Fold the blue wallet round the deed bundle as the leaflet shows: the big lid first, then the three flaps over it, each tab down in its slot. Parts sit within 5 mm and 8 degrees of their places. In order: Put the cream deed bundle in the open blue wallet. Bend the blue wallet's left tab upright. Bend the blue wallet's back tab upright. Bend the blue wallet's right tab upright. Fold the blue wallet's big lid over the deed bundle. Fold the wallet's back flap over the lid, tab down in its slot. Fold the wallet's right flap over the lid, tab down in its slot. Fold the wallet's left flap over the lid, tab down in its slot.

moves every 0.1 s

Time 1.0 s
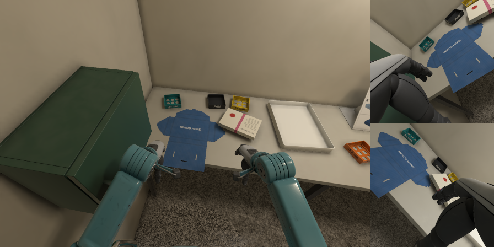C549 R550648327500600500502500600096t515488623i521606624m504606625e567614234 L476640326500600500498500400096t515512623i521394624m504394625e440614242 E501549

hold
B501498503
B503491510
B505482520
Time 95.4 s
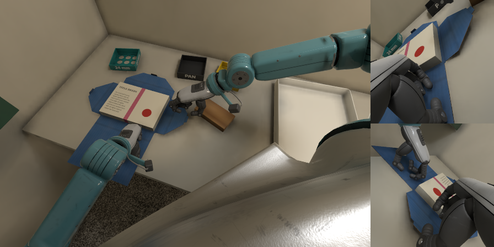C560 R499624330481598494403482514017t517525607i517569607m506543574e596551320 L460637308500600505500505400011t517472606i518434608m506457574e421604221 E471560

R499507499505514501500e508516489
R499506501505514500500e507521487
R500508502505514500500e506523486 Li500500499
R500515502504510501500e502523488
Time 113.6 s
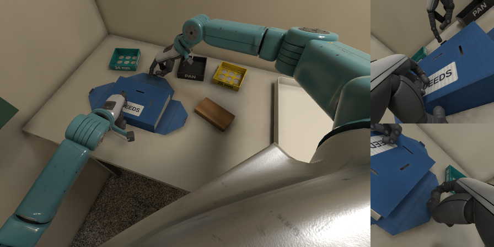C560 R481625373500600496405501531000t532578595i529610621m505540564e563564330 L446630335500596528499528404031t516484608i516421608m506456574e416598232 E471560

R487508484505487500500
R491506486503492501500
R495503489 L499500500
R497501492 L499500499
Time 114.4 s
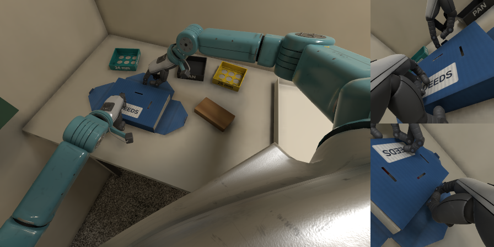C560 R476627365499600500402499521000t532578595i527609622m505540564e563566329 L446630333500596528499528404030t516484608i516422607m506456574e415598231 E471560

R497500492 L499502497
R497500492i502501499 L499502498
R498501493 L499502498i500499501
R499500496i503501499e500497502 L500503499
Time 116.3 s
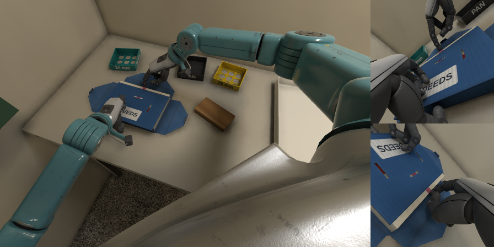C560 R477628367499600500402499521000t532578595i531611621m505540564e562565329 L445631332500596528499528404031t516484607i515420609m506456574e415599229 E471560

R501511503i498499501 Li500501499
R499508498 Li500502499
R498504496i499500500 Li500502499
R498501495 Li500502499
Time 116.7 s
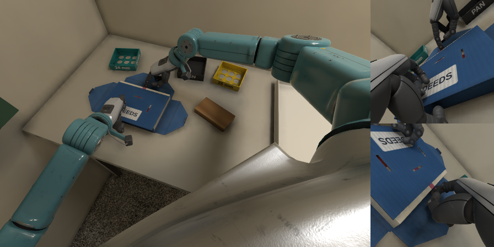C560 R477631367499600500402499521000t532578595i529610622m505540564e561567329 L445631332500596528499528404031t516484607i516421608m506456574e415599229 E471560

R499500495
R499500496
R499500496
R499500497
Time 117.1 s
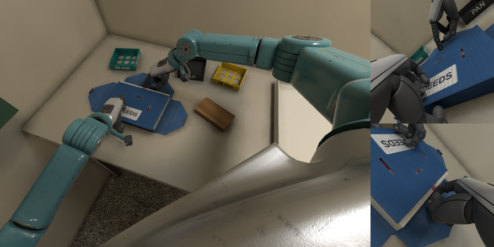C560 R477631365499600500402499521000t532578595i528610622m505540564e562567329 L445631332500596528499528404030t516484607i516422607m506456574e415599229 E471560

Li500501500
R501499503i502500500
R502497507
R504491513 L500500501
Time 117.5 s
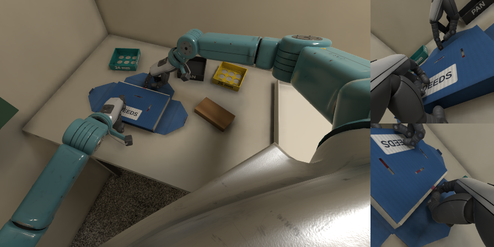C560 R477631367499600500402499521000t532578595i529610622m505540564e562567329 L445631332500596528499528404030t516484607i516422607m506456574e415599229 E471560

R506486516499501500500 L501500502
R509483517498506499500i499500500 L501499503
R511484515496511499500 L501499504
R514488512495515500500 L502499504
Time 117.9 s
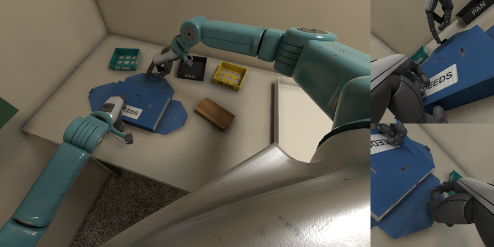C560 R481624373500600497404501529000t532578595i529610622m505540564e563564330 L446630333500596527499527404030t516484607i516423607m506456574e416598230 E471560

R515493510494517500500 L502500504i500499500
R515496508494517500500 L501500503
R515499507494517501500 L500501503
R514504508494517501500
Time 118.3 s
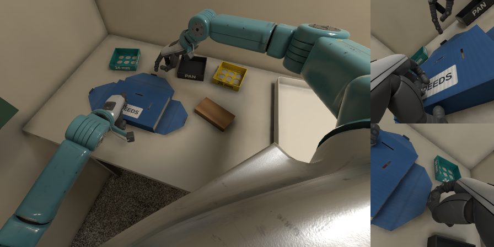C560 R487622376497599488415504552000t532578595i529610622m505540564e568562330 L446630335500596528499528404030t516484607i516422607m506456574e416598232 E471560

R513507508495515501500e506498499 L501502501i500499501
R507505505497509501500
R502501502 L500501500t500501500
R500501500500501500500
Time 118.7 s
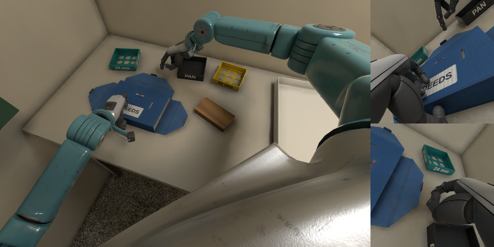C560 R490624379494598484423506564000t532578595i529610622m505540564e569562329 L446631335500596528499528404031t516484607i516421608m506456574e417598232 E471560

hold
Li499500500
Li499501500
hold
hold
L499501500
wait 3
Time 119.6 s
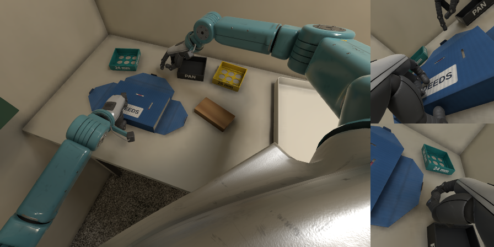C560 R490624379494598484424506564000t532578595i529610622m505540564e569562329 L446631335500596528499528404031t516485607i516421608m506456574e416598232 E471560

R499512498498500501500
R498524496496500501500 L499500499i500501500
R498523495 L499500498
R497514494 L499500498
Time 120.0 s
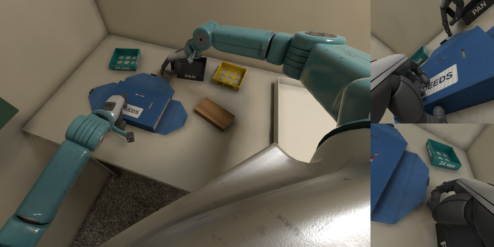C560 R490632377493598480424507564000t532578595i529610622m505540564e567565328 L446631335500596528499528404031t516485607i516422608m506456574e416598231 E471560

R497507492 L500501498
R497502492
R498497494 L500502500
R499493496
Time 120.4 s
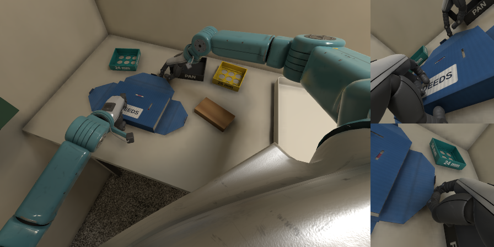C560 R489633374493598481424507564000t532578595i528610621m505540564e568566328 L446631334500596528499528404031t516485607i516422607m506456574e416599231 E471560

R499492498
R499492498i502499500
R498490496502499500500
R497487493504499499500
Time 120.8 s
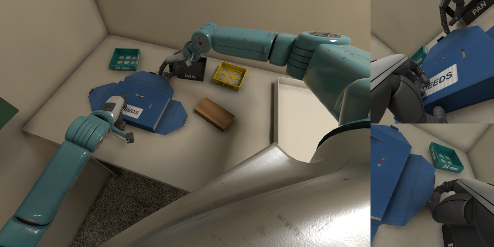C560 R488629373493598482424506564000t532578595i528610621m505540564e570565328 L446631334500596528499528404031t516485607i516422607m506456574e416599231 E471560

R496485489505500498500
R495484486506500498500
R493485482506499497500
R492487479506499497500i502498501
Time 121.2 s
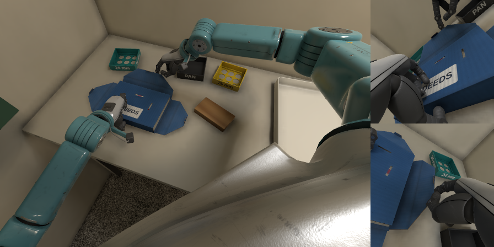C560 R486622368496599490424503565000t532578595i528611621m505540564e573562328 L446631334500596528499528404031t516485607i516422607m506456574e416599231 E471560

R492490476507499497500
R492493475508500497500e501500500
R491497473508500502500e503504498
R490500472507500507500 L500501500
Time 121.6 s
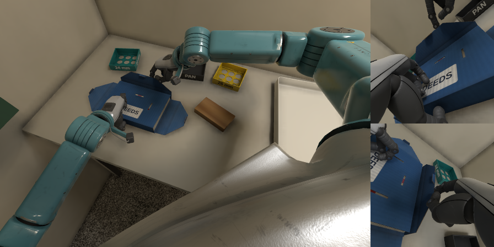C560 R483619357497600502424496565000t532578595i529609622m505540564e574563328 L446631334500596528499528404031t516485607i516422607m506456574e416599231 E471560

R493505476507499509500
R495509483508499509500 Li500500501
R495513486508500509500
R495516488507499509500 Lt500499500
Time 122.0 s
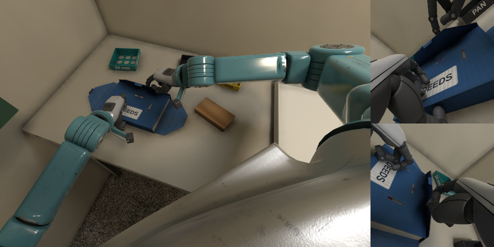C560 R480622350484598514426479564000t532578595i528609622m505540564e578570323 L446631334500596528499528404031t516485607i516422607m506456574e416599231 E471560

R496517490507499509500i502499500
R497517494507499509500 Li499499501
R500515499i502500500
R502512504 Li499499500
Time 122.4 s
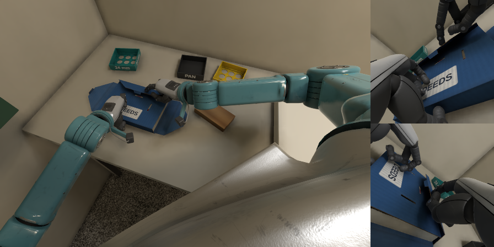C560 R478628348473594522429465561000t532578595i529610621m505540564e580577317 L446631334500596528499528404030t516484607i516422608m506456574e416599231 E471560

R502507505501500500500i501499500
R501504503
Li499499500
Ri499497501
R501503502
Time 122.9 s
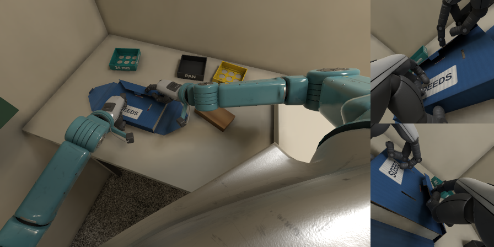C560 R478629348472593524429463560000t532578595i530611621m505540564e581578316 L446631334500596528499528404030t516484607i516421607m506456574e416599231 E471560

R501505502i498497501
R501506503 L500501501t501501500
R502506504 Lt501501499
R502504505i498496502 Li500500501
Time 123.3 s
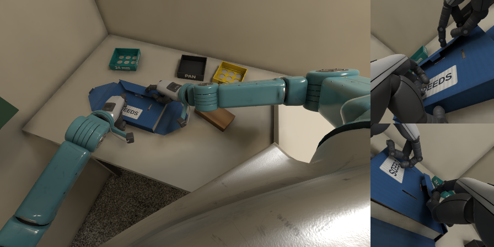C560 R478630349471593523429463560000t532578595i530611620m505540564e581578316 L446631334500596528499528404031t516485607i516421607m506456574e416599231 E471560

hold
R502503503 Lt499500500
L500501501
hold
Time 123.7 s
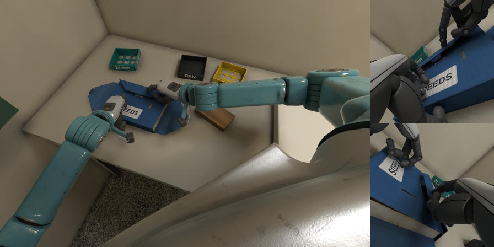C560 R479630349471593523429463560000t532578595i529611621m505540564e581578316 L446631334500596528499528404031t516485607i516421608m506456574e416599231 E471560

hold
hold
R501504503i499495502
R501505503
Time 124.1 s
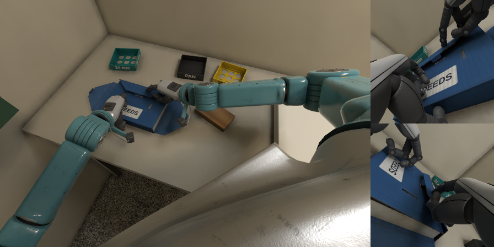C560 R479630349471593523429463560000t532578595i529611621m505540564e581578316 L446631334500596528499528404031t516485607i516421608m506456574e416599231 E471560

R502504503
R502503504
R503503505i498496502
R503503505
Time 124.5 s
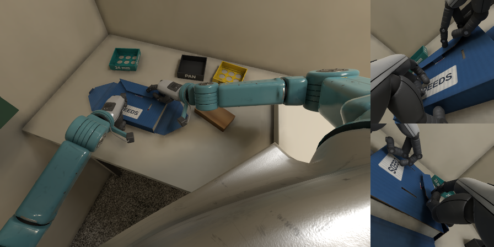C560 R479631350471593523429463560000t532578595i529610622m505540564e581578316 L446631334500596528499528404031t516485607i516421608m506456574e416598231 E471560

R502503504
hold
Li499501501
Ri500496501
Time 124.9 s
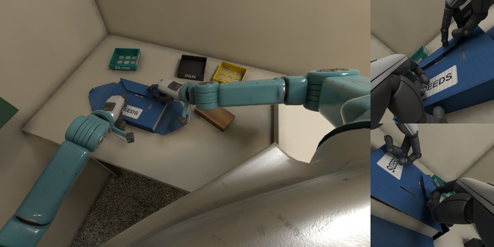C560 R479631351471593524429463560000t532578595i528610622m505540564e581578316 L446631334500596528499528404031t516485607i516421608m506456574e416598231 E471560

hold
Lt501499500
Ri500496501
R501502500
Li500500499
R500502500
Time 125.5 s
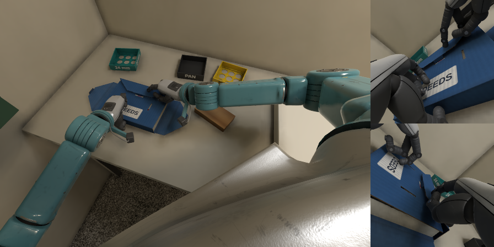C560 R479631350472593524429463560000t532578595i529610621m505540564e581578316 L446631334500596528499528404031t516485607i516421608m506456574e416598231 E471560

R500502500499500499500
Li500501500
R501502501
Lt500500499
Ri499497501
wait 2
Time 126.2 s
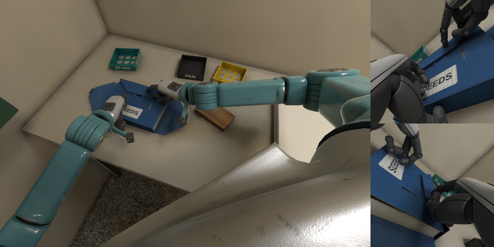C560 R479631350472593523429464560000t532578595i529610621m505540564e581578316 L446631334500596528499528404030t516484607i516421607m506456574e416598231 E471560

R501503500 Li500502501
R501504500
hold
hold
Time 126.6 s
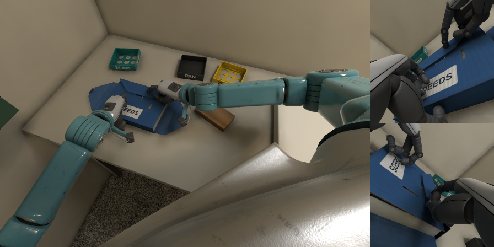C560 R479631350472593523429464560000t532578595i529610621m505540564e581578316 L446631334500596528499528404030t516484607i516421608m506456574e416598231 E471560

R500502501 L500500500
R500501500 L500499500
L500497500
L500495500
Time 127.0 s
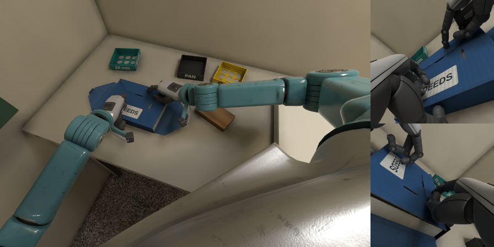C560 R479631350472593523429464560000t532578595i528610621m505540564e581578316 L446630334500596528499528404029t516484607i516423608m506456574e416598231 E471560

L499492499t500501500
Ri500496502 L499487497i500499499
L498477495e490494501
L498467494
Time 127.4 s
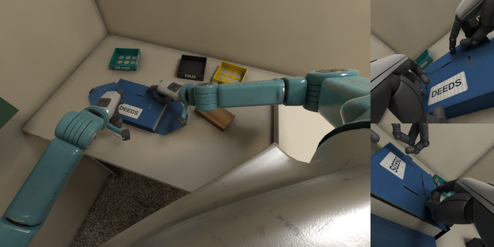C560 R479631350472593523429464560000t532578595i529610622m505540564e581578316 L445622333500596528499528404030t516485607i516422607m506456574e414597231 E471560

L498457495
Ri500496501 L498455495
L499471497
L500490499
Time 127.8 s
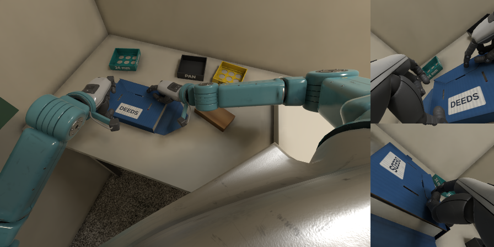C560 R479631350472593523429464560000t532578595i529610621m505540564e581578316 L445607331500596528499528404030t516485607i516422607m506456574e410593235 E471560

Ri500496501
hold
Li500499501
Lt514493503i500492504m500500505
Lt538475502i501473508m498490532
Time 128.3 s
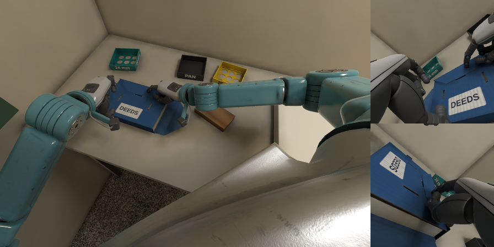C560 R479631350472593523429464560000t532578595i529610621m505540564e581578316 L445607331500596528499528404030t524481609i516417610m506457578e410593235 E471560

Lt550454491i505451499m497447551
Lt539439475i507448487m498403529
Lt509437466i508467485m500403494
Lt489454473i507485489
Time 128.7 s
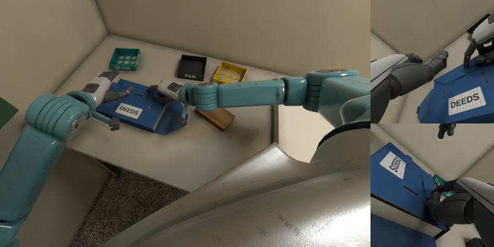C560 R479631350472593523429464560000t532578595i529610621m505540564e580578316 L445607331500596528499528404038t571413583i523361602m504358613e410593235 E471560

Lt486475485m501487491
Lt491493498i503502502m500508506
Ri500496502 Lt493506510i502512511m500551521
Lt488515517i502524518m501595497
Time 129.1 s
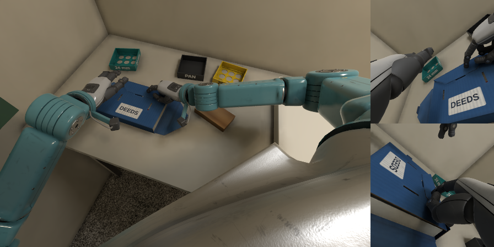C560 R479631350472593523429464560000t532578595i529610621m505540564e580578316 L445607331500596528499528404012t556402582i528366606m504384624e410593235 E471560

Lt479520516i502526517m501592456
Lt478516509m500555442
Li500510505
Lt494503499
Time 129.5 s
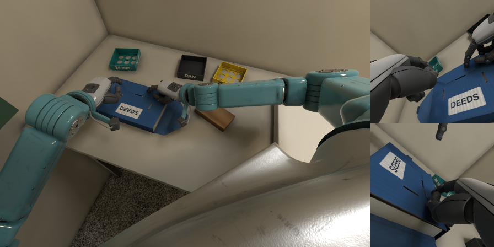C560 R479631350472593523429464560000t532578595i529610622m505540564e581578316 L445607331500596528499528404000t533420594i529389621m505461569e410593235 E471560

Lt500503501m501500493
R500501501499499498500 Lt500502501
R501496503498493497500 Lm500499497
R501490506497486495500i500497501
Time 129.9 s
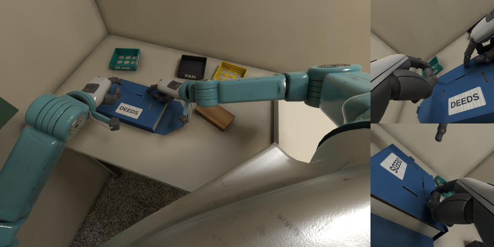C560 R479630350473594519424467556000t532578595i529608622m505540564e581576317 L445607331500596528499528404000t533422595i529390621m505460564e410593235 E471560

R501486508496483494500
R500484509496483494500i500501499 L502500500500501500500
R500486509497483494500i500503499e490455524 L510497497498504501500
R501488509497483494500i500503499e485451523 L518495495495507503500
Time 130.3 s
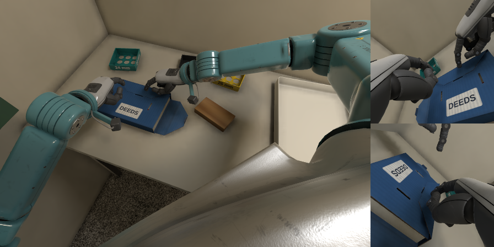C560 R479624353478597509409476535000t532578595i529609622m505540564e579559327 L448607330500597526495526403000t533422595i529390621m505460564e410593236 E471560

R501490509497485494500e483456518 L524497493494508503500
R501492508498488495500 L526500493495508503500
R501494507499489495500 L528502492496508503500
R501497508499487494500 L533504490496509504500
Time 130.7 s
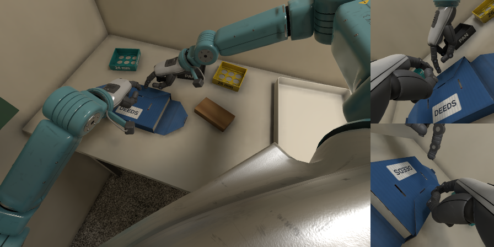C560 R480621357485599503403484518000t532578595i529610622m505540564e572543333 L459607326497598519482518403000t533422595i529390621m505460564e413592241 E471560

R500499508499485494500 L540507488495510504500
R500507504499484494500 L544510488494510505500
R500513503499485495500 L544512487494511505500
R499514501500491497500 L542514487495511505500
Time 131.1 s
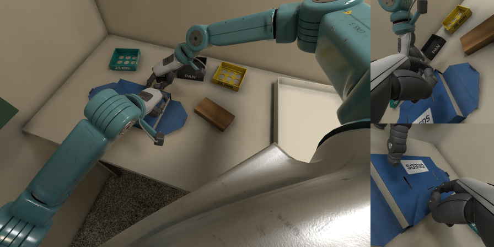C560 R480625359492600499400492497000t532578595i529610622m505540564e567549334 L477612320492599511466508406000t533422595i529390621m505460564e422592246 E471560

R499511500 L539516488495510505500
R500506500 L535517490496509505500
R501504500500500500500 L529518492496509505500e510495511
L520519494497508504500e500491512
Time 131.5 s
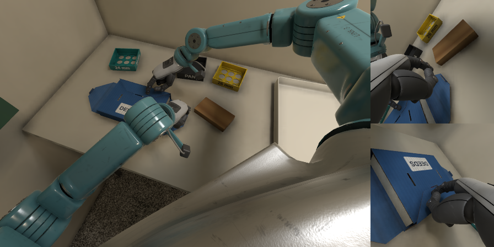C560 R480627359492600500400492496000t532578595i529611621m505540564e565551334 L491619316485599507453499412000t533422595i529390621m505460564e429592250 E471560

L512519496498506503500e496491509
L506512498e497495505
L502504500499501500500
hold
